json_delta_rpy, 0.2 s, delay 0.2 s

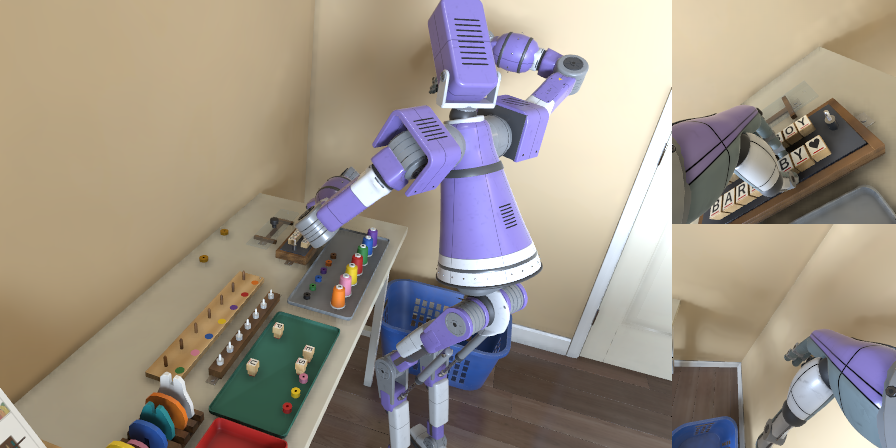R 452 -355 442, 0 0 -100, 100 0 0, 96, tips 15 -12 123, 21 106 124, 4 106 125, -13 107 122. L 455 160 43, 0 0 -100, -81 -58 0, 9, tips 16 -29 124, 16 -62 126, 7 -45 63, -10 -43 56. Base. Camera -760 1061 893, 68 -55 -48, -59 -80 8

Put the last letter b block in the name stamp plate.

{"left": {"position": {"x": -0.8, "y": -1.3, "z": 4.5}, "grip": 0.15, "thumb": {"thumb_x": -0.3, "thumb_y": 3.9, "thumb_z": 0.2}, "index": {"index_x": -0.3, "index_y": -3.6, "index_z": 0.1}}}
